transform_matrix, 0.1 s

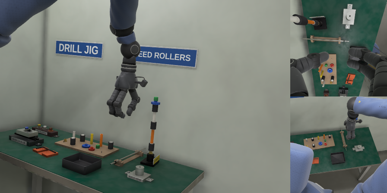R 644 -43 209, -1 2 -100, -83 -55 -1, 44, tips 0 -35 160, 15 32 160, -15 32 160. Camera 221 -1060 441, 44 89 -13, 90 -43 9
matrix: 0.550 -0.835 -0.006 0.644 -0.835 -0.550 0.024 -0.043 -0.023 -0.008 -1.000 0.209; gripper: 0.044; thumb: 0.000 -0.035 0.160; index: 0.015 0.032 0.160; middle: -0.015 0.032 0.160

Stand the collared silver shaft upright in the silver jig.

matrix: 0.674 -0.738 0.001 0.644 -0.738 -0.674 0.039 -0.033 -0.028 -0.027 -0.999 0.189; gripper: 0.034; thumb: 0.000 -0.032 0.159; index: 0.015 0.025 0.160; middle: -0.015 0.025 0.160
